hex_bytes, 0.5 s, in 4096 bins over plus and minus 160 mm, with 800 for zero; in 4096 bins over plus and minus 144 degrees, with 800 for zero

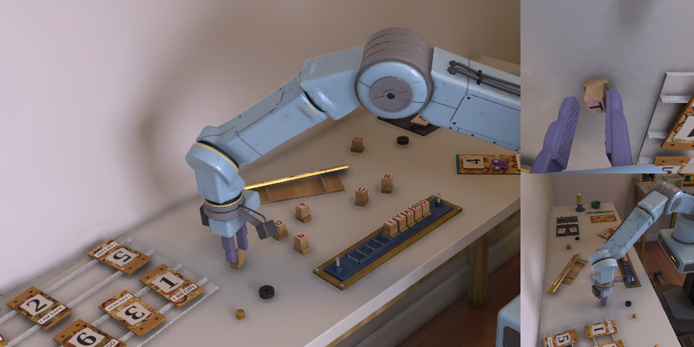R -130 756 1044, 0 100 1, -49 1 -87, 28. Camera 788, -5 50 86, 99 11 0

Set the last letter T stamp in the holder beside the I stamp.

8057E680E800800800FFF
